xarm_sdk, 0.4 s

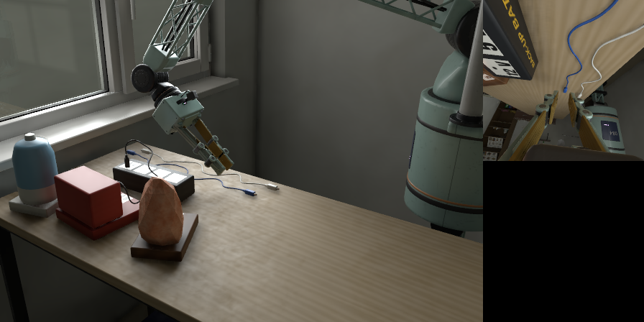R 584 392 78, -77 -2 -64, 2 -100 0, 30. Base. Camera -177 1412 643, 51 -76 -40, -83 -56 1
arm.set_servo_cartesian([583.9, 391.8, 77.5, -179.9, 50.2, 1.3])
arm.set_gripper_position(144)
base.move(0.0, 0.0, 0.0)

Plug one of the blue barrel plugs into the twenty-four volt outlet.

arm.set_servo_cartesian([574.1, 389.9, 74.1, -180.2, 50.2, 0.2])
base.move(0.0, 0.1, 0.0)
